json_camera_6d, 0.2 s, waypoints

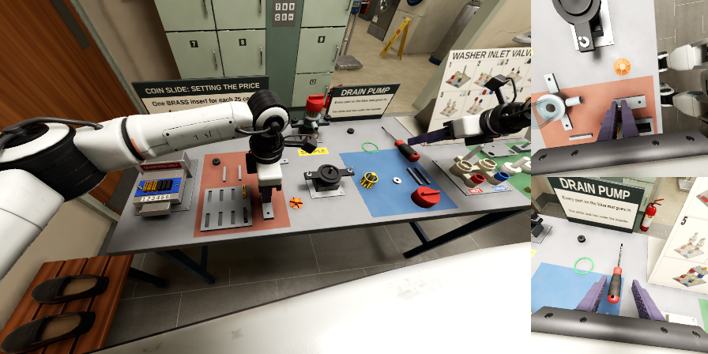R 515 -121 583, -10 4 99, 99 -13 10, 58. L 2 54 502, 0 62 78, 11 78 -62, 10. Base. Head -13 52. Camera 453, 0 -62 -78
{"right": {"position": [0.515, -0.121, 0.583], "rotation": [-0.130, -0.991, 0.027, 0.987, -0.127, 0.100], "gripper": 0.058}, "left": {"position": [0.002, 0.054, 0.502], "rotation": [0.994, -0.084, 0.071, 0.110, 0.779, -0.617], "gripper": 0.010}, "base": [0.000, 0.000, 0.000], "head": [-0.221, 0.900]}

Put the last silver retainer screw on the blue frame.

{"right": {"position": [0.515, -0.121, 0.583], "rotation": [-0.130, -0.991, 0.027, 0.987, -0.127, 0.100], "gripper": 0.058}, "left": {"position": [0.002, 0.050, 0.497], "rotation": [0.994, -0.085, 0.071, 0.111, 0.780, -0.616], "gripper": 0.008}, "base": [0.000, 0.000, 0.000], "head": [-0.222, 0.900]}
